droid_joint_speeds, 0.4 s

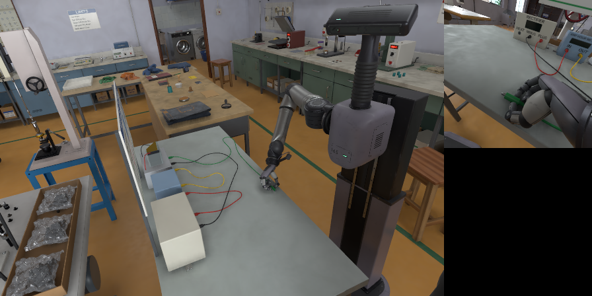R joints 78 118 44 134 0 0 -85, 247 -233 818, 6 55 -83, 99 -11 -1, 6, tips 15 23 90, 16 47 92, 5 36 62, -8 34 55. Torso joints 791. Base. Camera 872 524 1606, -40 -77 -49, -86 51 -10

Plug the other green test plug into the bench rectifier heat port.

[-0.09, 0.02, 0.10, 0.04, 0.01, 0.00, 0.02, 1.00, 0.000, 0.023, -0.005, -0.001, -0.007, -0.007, 0.001, 0.000, -0.006, 0.000, 0.000, -0.008, 0.000, 0.000, 0.000, 0.000]
